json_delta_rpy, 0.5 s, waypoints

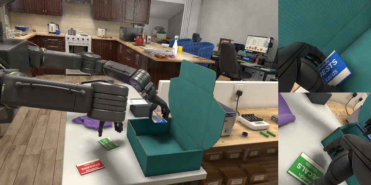R 439 45 843, 1 1 -100, 91 40 2, 72, tips 13 -3 105, 18 82 105, 3 82 105, -11 82 102, -23 82 89. L 659 34 901, 1 0 -100, -100 6 -1, 59, tips 12 -4 104, 17 -75 105, 3 -76 105, -11 -73 102, -23 -72 92. Base. Camera 290 -763 1302, 30 90 -31, 95 -29 9

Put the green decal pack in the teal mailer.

{"right": {"position": {"x": 0.8, "y": 1.0, "z": -36.9}, "rotation": {"roll": 0.0, "pitch": -0.1, "yaw": 0.0}, "grip": 0.90, "thumb": {"thumb_x": -0.2, "thumb_y": 0.0, "thumb_z": 0.0}, "index": {"index_x": 0.1, "index_y": 0.1, "index_z": 0.0}, "middle": {"middle_x": 0.0, "middle_y": -0.1, "middle_z": 0.1}, "ring": {"ring_x": 0.0, "ring_y": -0.2, "ring_z": 0.0}, "little": {"little_x": 0.1, "little_y": 0.7, "little_z": -0.5}}, "left": {"position": {"x": 16.3, "y": -19.5, "z": -61.6}, "rotation": {"roll": -0.1, "pitch": -0.5, "yaw": 0.0}, "grip": 0.55, "thumb": {"thumb_x": 0.6, "thumb_y": -9.5, "thumb_z": 0.0}, "index": {"index_x": -0.1, "index_y": 5.0, "index_z": 0.2}, "middle": {"middle_x": 0.0, "middle_y": 2.7, "middle_z": -0.1}, "ring": {"ring_x": 0.0, "ring_y": 0.8, "ring_z": 0.0}, "little": {"little_x": 0.0, "little_y": -0.4, "little_z": 0.1}}}
